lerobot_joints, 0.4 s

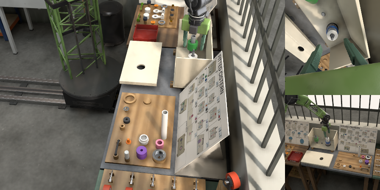R joints -9 49 95 0 35 -113, 908 138 989, 0 0 -100, 85 53 0, 66. Torso joints 783. Base. Camera 1701 -682 1819, -58 40 -71, 58 82 -2
{"j1.pos": -9.2, "j2.pos": 49.3, "j3.pos": 95.2, "j4.pos": 0.2, "j5.pos": 35.4, "j6.pos": -112.8, "grip.pos": 64, "t1.pos": 783.0, "forward.pos": 0.0, "left.pos": 0.0, "turn_left.pos": 0.0}

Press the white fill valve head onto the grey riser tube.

{"j1.pos": -4.2, "j2.pos": 48.7, "j3.pos": 90.8, "j4.pos": 0.1, "j5.pos": 40.4, "j6.pos": -115.4, "grip.pos": 51, "t1.pos": 782.8, "forward.pos": 0.0, "left.pos": 0.1, "turn_left.pos": 0.0}
